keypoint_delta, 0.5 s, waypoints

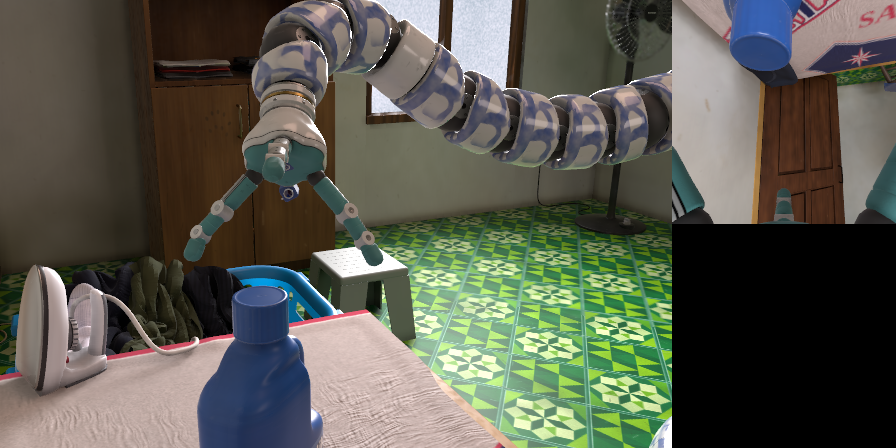R -55 206 604, -1 71 -71, 88 -33 -35, 142, tips 0 -109 127, 95 55 129, -95 55 129. Camera 557, 0 29 96, 100 0 0

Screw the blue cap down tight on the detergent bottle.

R530459522503501498503499500t500500500i501500499m500500500
